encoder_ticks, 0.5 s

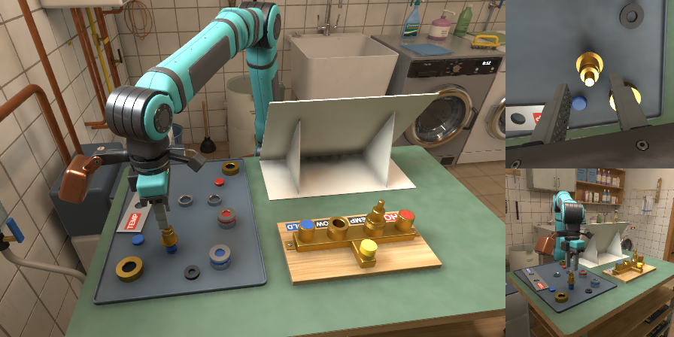R joints 28 14 84 0 82 59, 714 -347 945, 0 0 -100, 100 5 0, 40. Base. Camera 1201 -222 1392, -81 10 -58, 12 99 0
2366,2207,3007,2049,2977,2720,40,0,0,2048

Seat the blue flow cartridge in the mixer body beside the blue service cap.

2367,2212,3059,2049,2919,2720,40,0,0,2048
